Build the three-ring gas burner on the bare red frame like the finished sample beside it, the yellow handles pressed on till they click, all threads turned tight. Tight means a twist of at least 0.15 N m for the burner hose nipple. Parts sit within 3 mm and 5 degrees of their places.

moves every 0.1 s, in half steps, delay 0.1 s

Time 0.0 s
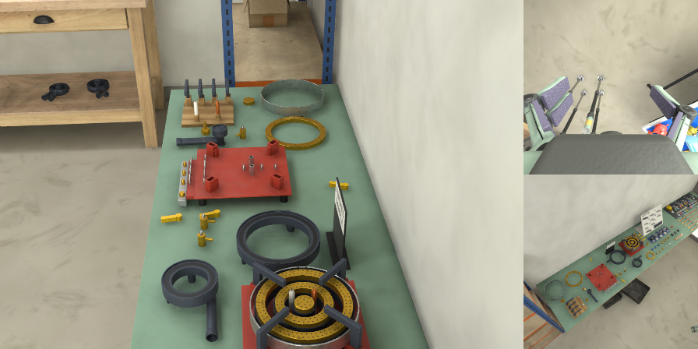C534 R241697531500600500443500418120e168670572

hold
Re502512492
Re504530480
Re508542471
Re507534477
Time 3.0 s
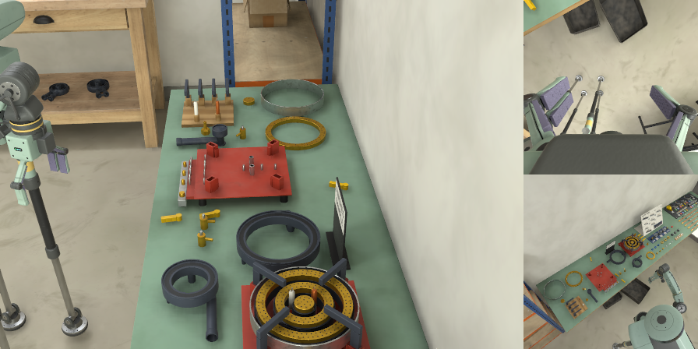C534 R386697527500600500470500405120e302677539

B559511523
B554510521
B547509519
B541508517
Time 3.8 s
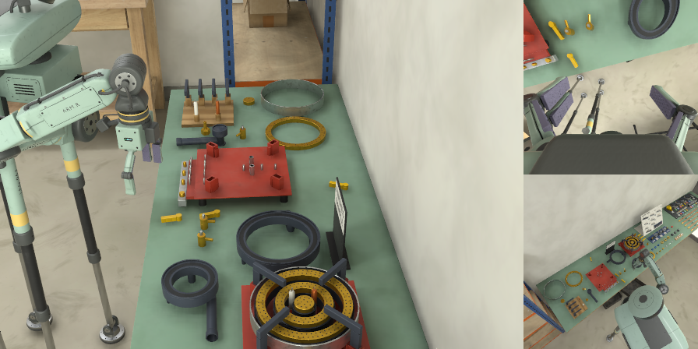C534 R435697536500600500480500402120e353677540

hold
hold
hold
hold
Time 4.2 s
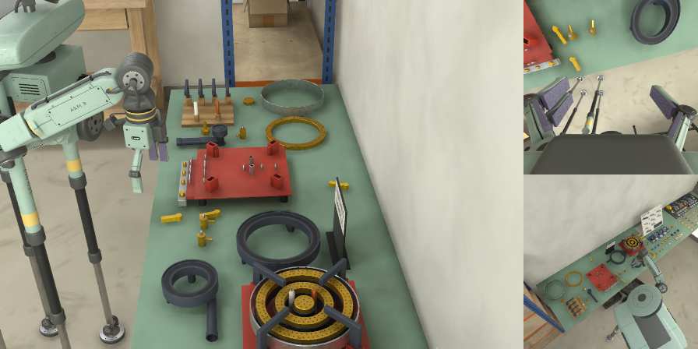C534 R437697536500600500481500402120e357677540

hold
hold
hold
R502500507500500500460e497492503
R505500520500498500460e493478510
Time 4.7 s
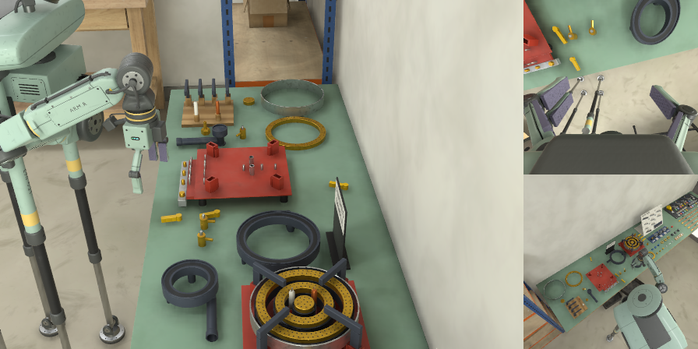C534 R437697536500600500481500402120e357677540

R509498546500498500460e494468515
R517498576500496500460e505470512
R524500603500494500460e518472509
R527500621500492500463e535486500
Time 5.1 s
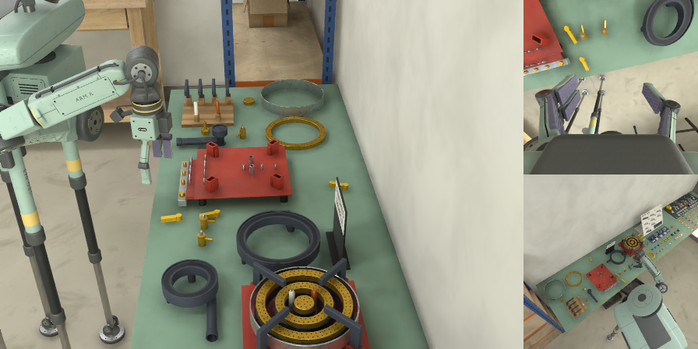C534 R440697548500600500483500402097e356672542

R529500627502492501500e552496492
R529500629502492501500e567498492
R530500625502494501500e571492498
R529498629502492499500e582490503
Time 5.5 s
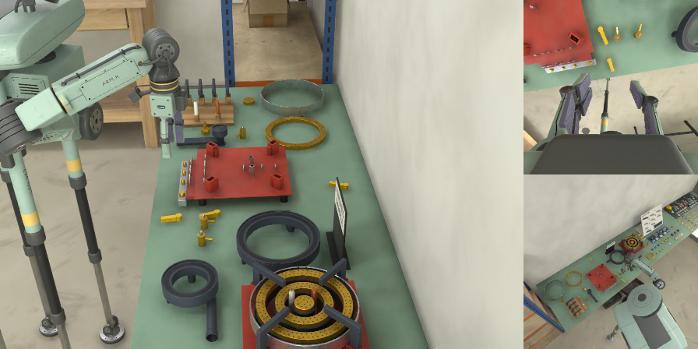C534 R445697574500600499488499401064e366669542

R530500632502492499500e586480513
R529502629502492499500e583470522
R530510625500494500500e597480524
R529522627502492501500e614496525
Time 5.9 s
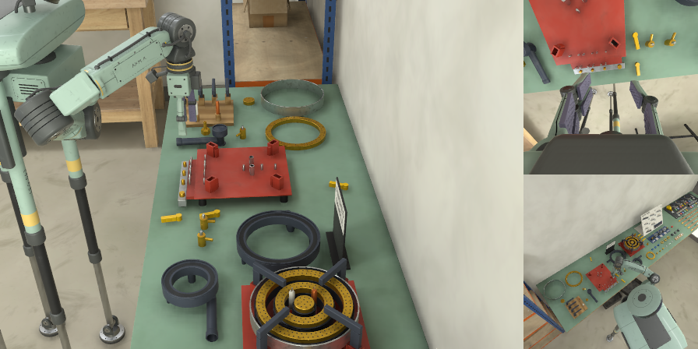C534 R451697600500600499493499400064e383665545

R532540626502492501500e624518526
R531554628502492499500e623520536
R531566630502492499500e630530546
R529568627502494499500e622528559
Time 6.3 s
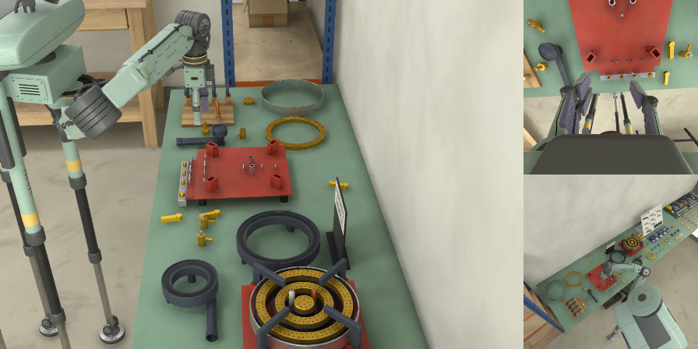C534 R457706627500600499499499400064e408666551

R531570630502494499500e627540571
R531572628501492498500e616534582
R529572621502492499500e596524584
R525568605502494499500e581532578
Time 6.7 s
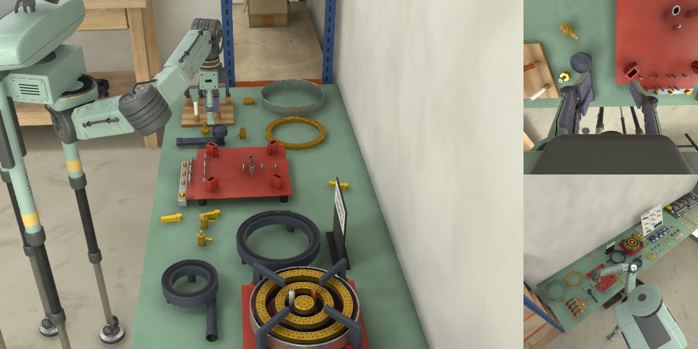C534 R463721653500600499504499400064e433672566

R519560577502496499500e567552557
R512552545e544548536
R507536519
R502518507
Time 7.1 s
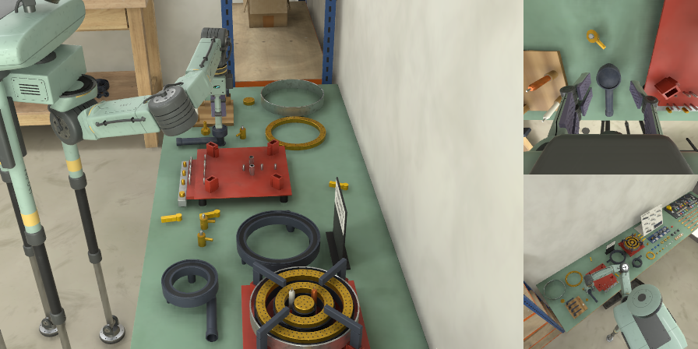C534 R466733667500600499506500400064e447680579

R502506501
hold
hold
R500500500
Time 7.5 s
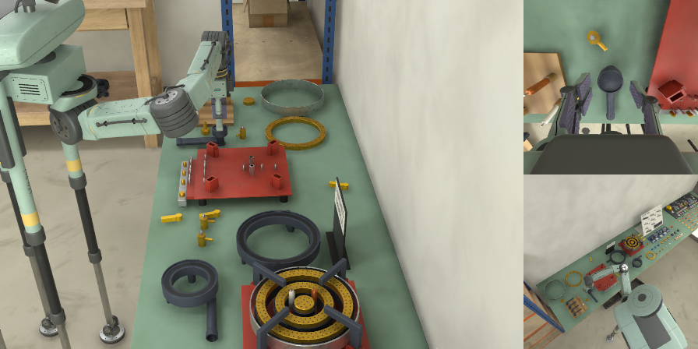C534 R466734667500600500506500400064e447681579

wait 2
R500504500
R498508499500498500500
R498516501
R498524499
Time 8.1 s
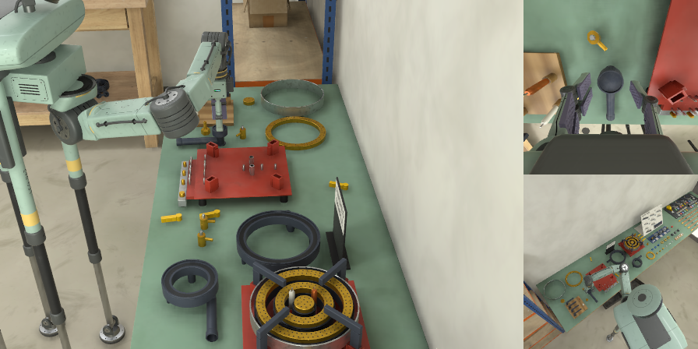C534 R466735667500600500507500400064e448682579

R500530500
R500530500
R500522500
R500512500
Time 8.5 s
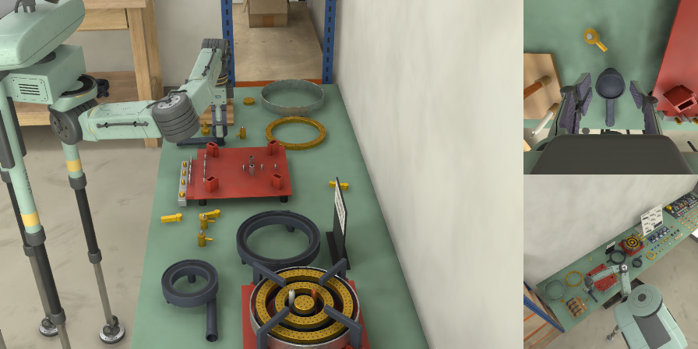C534 R466740667500600500507500400064e448684579

R500504500
hold
R500500500500500500460
R500500500500500500460
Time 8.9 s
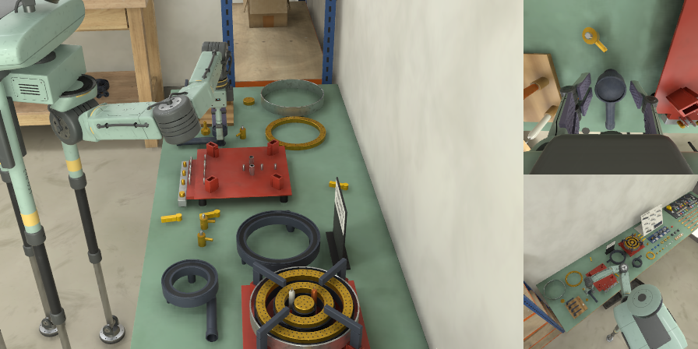C534 R466742667500600500507500400064e449685579

R500500500500500500460
R500500500500500500460
R500500500500500500460
R500500500500500500490
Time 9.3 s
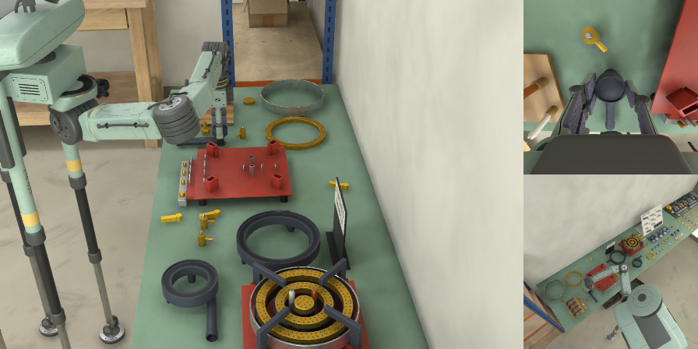C534 R466742667500600500507500400047e449685579

R500500500500500500490
R500500500500500500490
hold
hold
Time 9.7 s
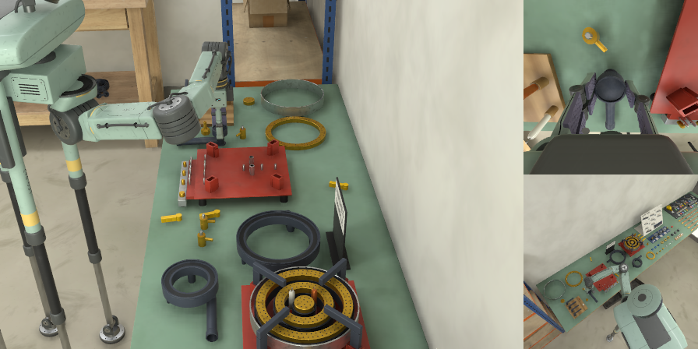C534 R466742667500600500507500400046e449685579

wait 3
R500492500
R501478498
R506450485e487474494
R511428468e476466483
R524414438
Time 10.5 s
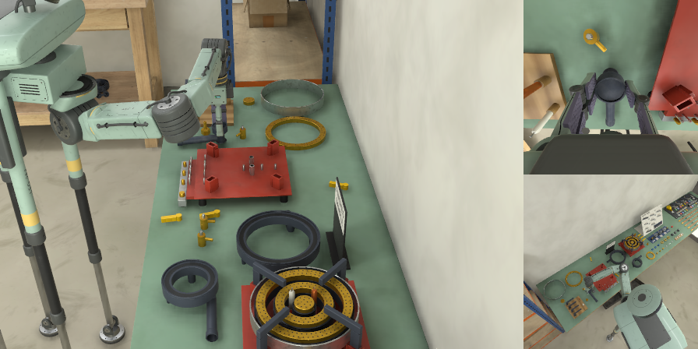C534 R466738666500600500507500400046e447683578

R535420410
R543444388
R546472380498502501500e448510435
R547488374e449516439
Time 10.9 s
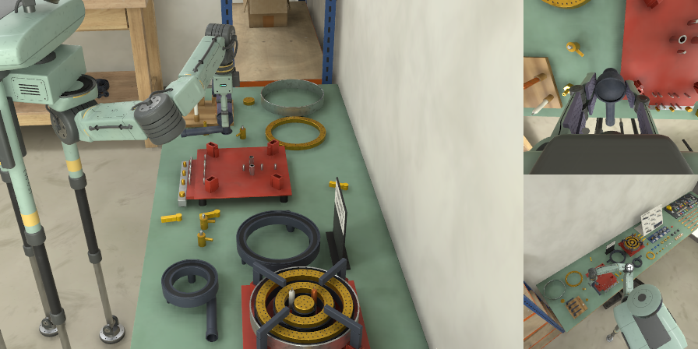C534 R473723650500600501508501400046e439680568

R546496378e449512446
R542500391e446490457
R536502406500502500500e451484467
R525510436e471496479
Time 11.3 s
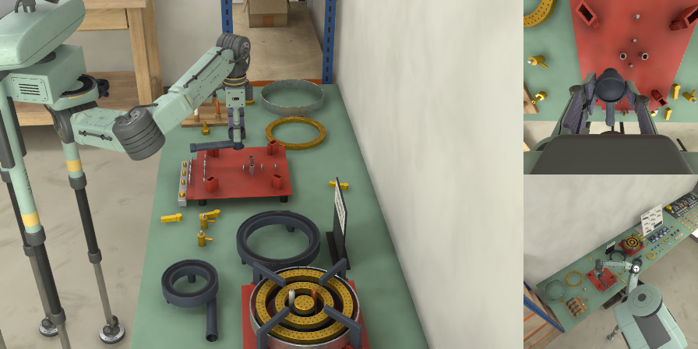C534 R482722625500600500507500400046e428682556

R513520468e489508488
R505524489
R501520498
R500512500
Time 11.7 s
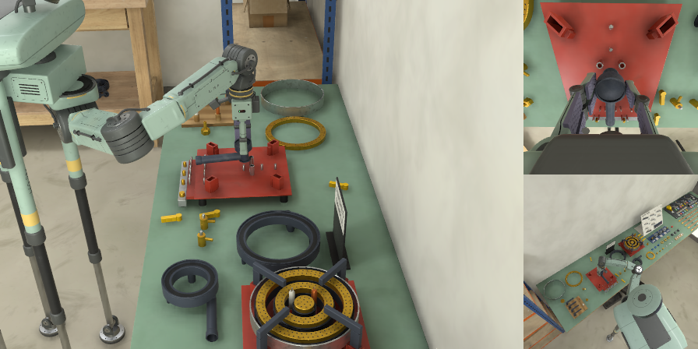C534 R486725616500600500506500400046e424682553

hold
hold
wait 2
R500498500499500502500
hold
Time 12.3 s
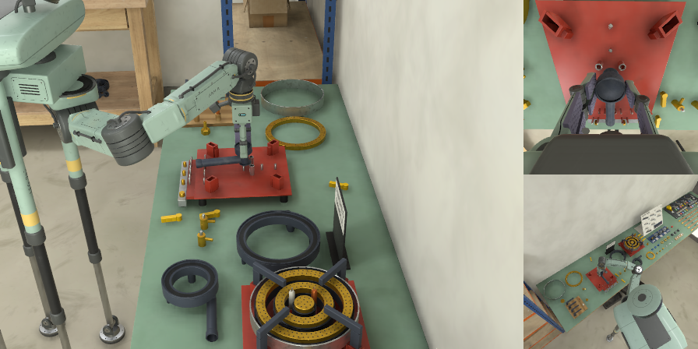C534 R486727616500600500506500400046e424684553

R498498501499500504500
R498498501501500504500
R500498500500500506500
R501498498500500508500
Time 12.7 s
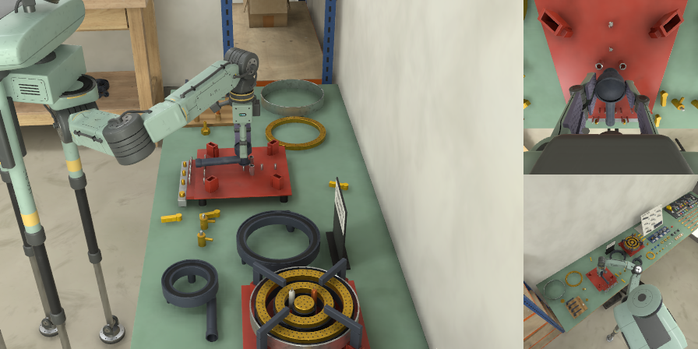C534 R486727617499600500506500400046e425683553

R500498500500500508500
R499498502500500506500
R500498500501500504500
hold
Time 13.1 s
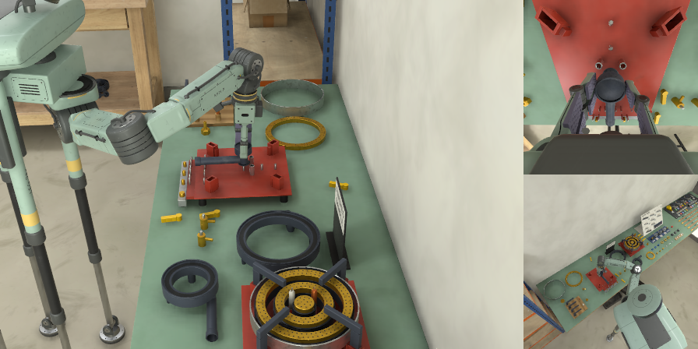C534 R486727617494600500506500400046e426684554

R498502499
R498506499499500502500
R500508500
R500508500
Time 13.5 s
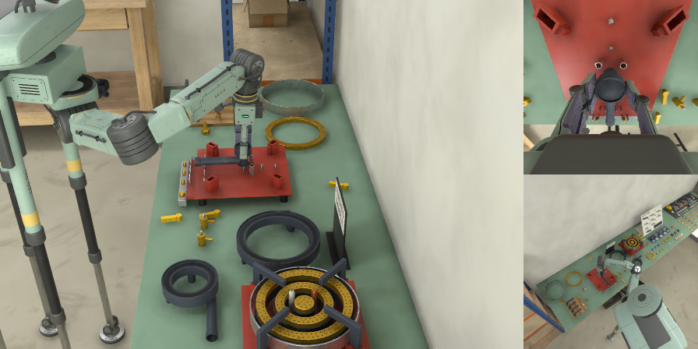C534 R486728616493600500506500400046e427684554

R499508502
R500510500
R500510500
R500510500
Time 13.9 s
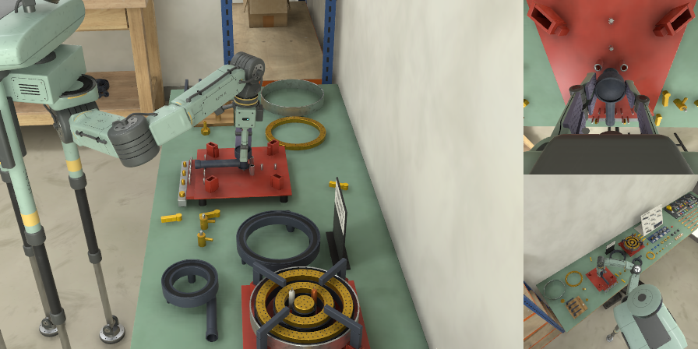C534 R486731616493600500506500400046e427686554

R500508500
R500508500
R500506500
R500504500
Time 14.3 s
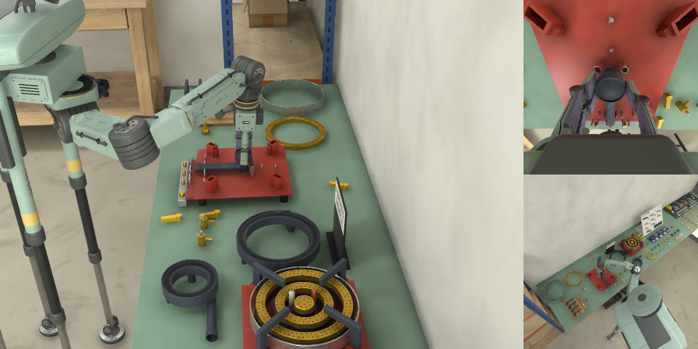C534 R486733616493600500506500400046e427687554

R500502500
hold
hold
R500498500
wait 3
R500500500500500500510
hold
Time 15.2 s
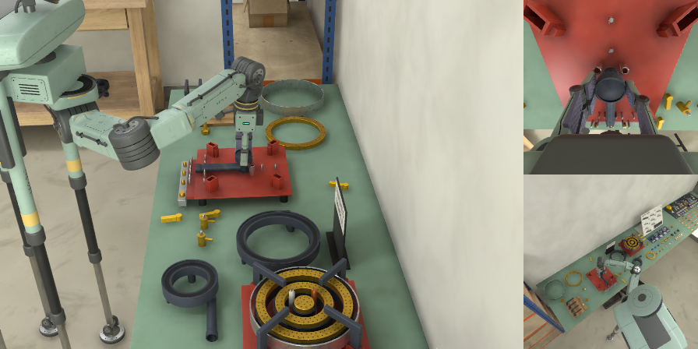C534 R486734616493600500506500400046e427687554

hold
hold
hold
hold
hold
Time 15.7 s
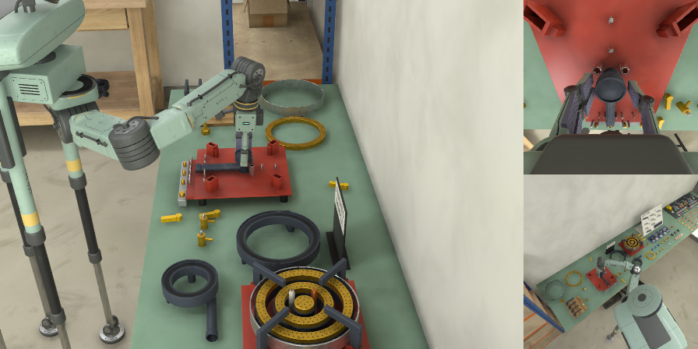C534 R486734616493600500506500400057e427687554

hold
R500490500
R498480499500500500480
R499466498
R498460493500504500500
R495470474500516500500
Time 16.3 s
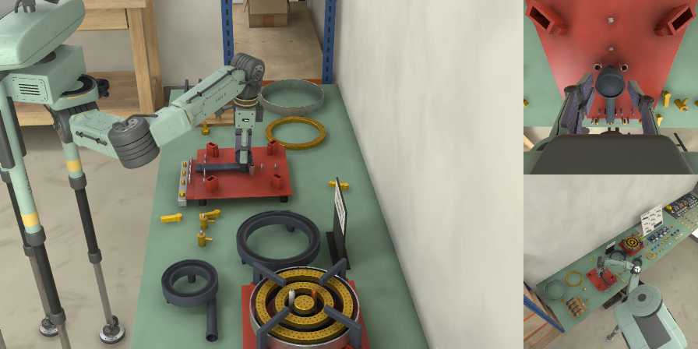C534 R486730616493600500506500400057e427686554

R492488448500532500500e461488476
R487498417500550500500e438494461
R481500392501564498500e420496454
R480500377499572498500e413496456
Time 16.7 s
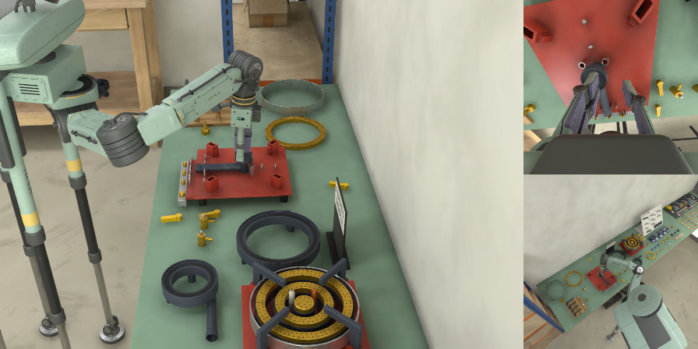C534 R484726606493600501485500401036e420683550

R481500373498576499500e415494463
R480500375498574499500e421494471
R481500373498574499500e426494476
R479500373496574499500e432494482
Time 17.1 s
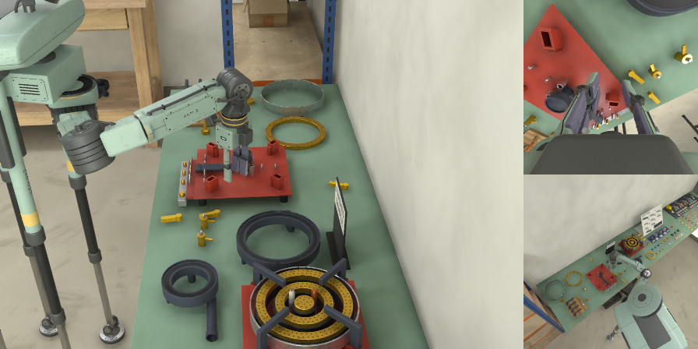C534 R480726581496600504437501423037e402683541

R480500375496574499500e439490488
R481500373496576499500e448494491
R480500369498578499500e456494493
R480500375498574499500e468494497
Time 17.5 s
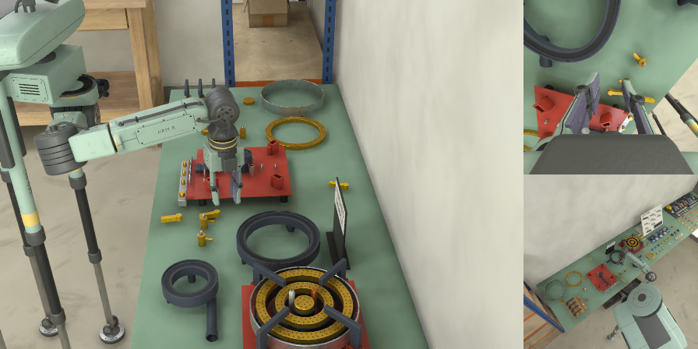C534 R476726554499600504405500467037e389681538

R479502371496576501500e475492499
R482500376496574501500e487494500
R480500375496574501500e496496501
R479500371496576501500e506498502
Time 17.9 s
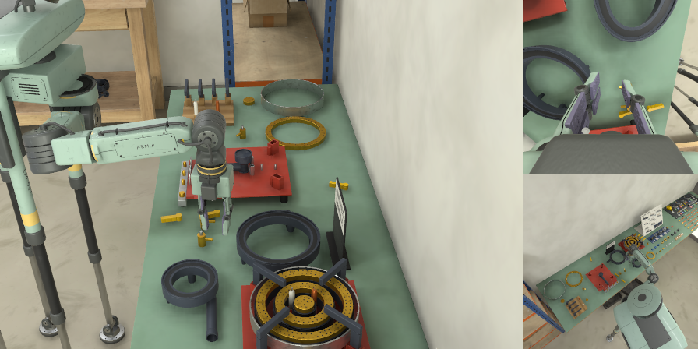C534 R472726528500600503402500520037e384680538

R482502378498572501500e518502503
R483506387498568501500e527506502
R486516398498560501500e533512501
R490534428496542501500
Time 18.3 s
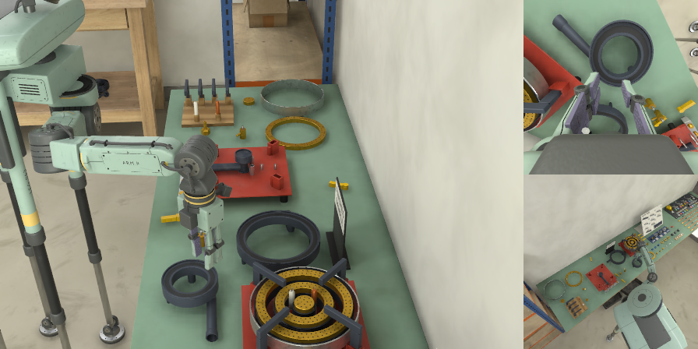C534 R468726502500600502426499568037e387681538

R496548457496526501500
R499542481
R503526497
R501512502
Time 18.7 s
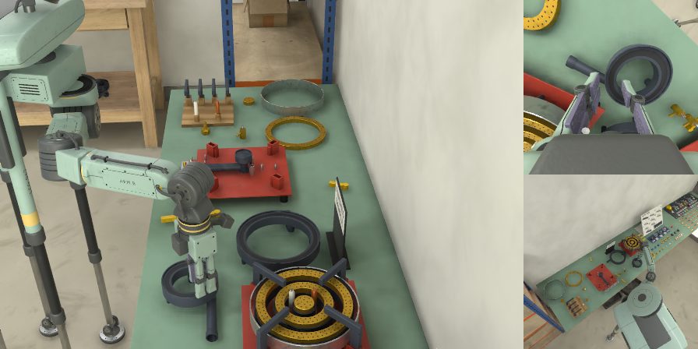C534 R467734491500600500443500582037e390685537

R499504502500500500500
R500502500
hold
hold
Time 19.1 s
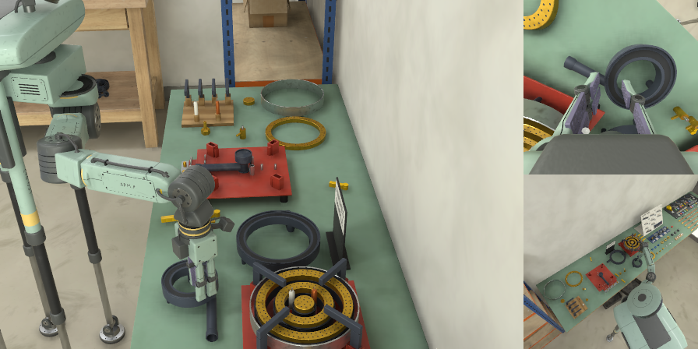C534 R467736491500600500443500582037e390686537

hold
R500504500
R499512502
R499526502
R500534500
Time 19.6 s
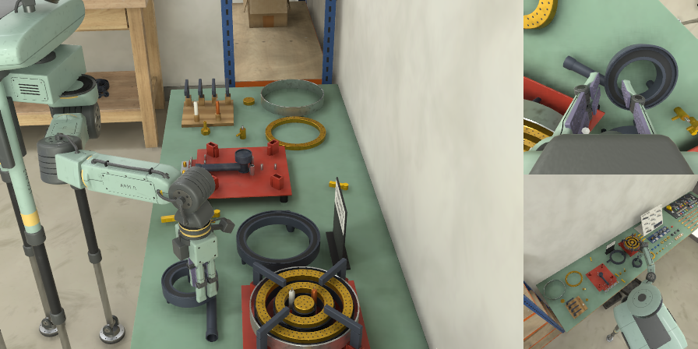C534 R467737491500600500443500582037e390687537

R502530501
R502518501
R500506500
hold
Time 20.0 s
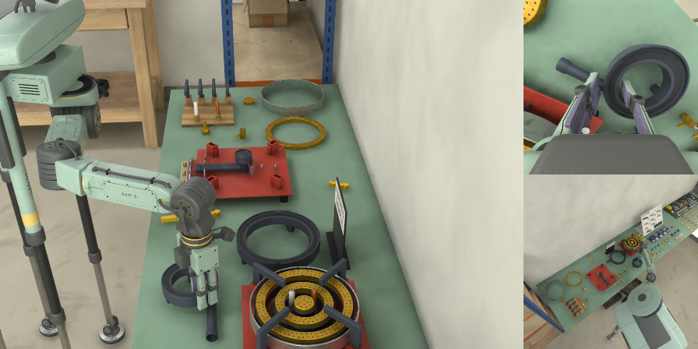C534 R467742491500600500443500582037e389690536

R500500500500500500464
hold
hold
hold
